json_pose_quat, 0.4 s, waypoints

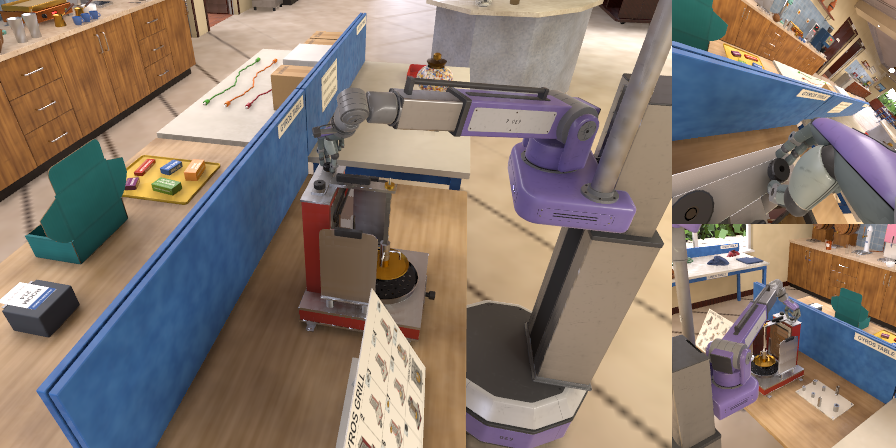R 660 230 416, 0 1 -100, 60 -80 -1, 30, tips 14 24 122, 24 70 123, 5 69 123, -8 29 65, -17 31 57. Base. Camera 401 1303 1021, 18 -79 -59, -98 -21 -1
{"arm": {"position": [0.660, 0.230, 0.416], "rotation": [0.003, -0.948, -0.319, 0.001], "gripper": 0.030, "thumb": [0.014, 0.024, 0.122], "index": [0.024, 0.070, 0.123], "middle": [0.005, 0.069, 0.123], "ring": [-0.008, 0.029, 0.065], "little": [-0.017, 0.031, 0.057]}, "base": [0.000, 0.000, 0.000]}

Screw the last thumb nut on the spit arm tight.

{"arm": {"position": [0.659, 0.230, 0.416], "rotation": [0.001, -0.743, -0.669, 0.000], "gripper": 0.034, "thumb": [0.015, 0.023, 0.122], "index": [0.024, 0.072, 0.123], "middle": [0.006, 0.072, 0.123], "ring": [-0.008, 0.031, 0.077], "little": [-0.018, 0.032, 0.069]}}
